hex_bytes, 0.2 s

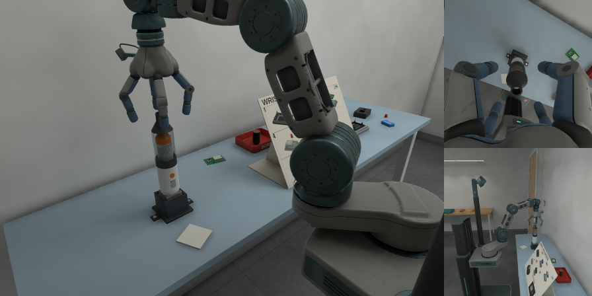R -160 259 697, 0 100 0, 95 0 31, 109, tips 0 -64 157, 64 0 157, 0 64 157, -64 0 157. Camera 1322, -1 46 89, 100 3 0

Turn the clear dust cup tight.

7F57F97267F980D807510800800800800800800800800800800800800
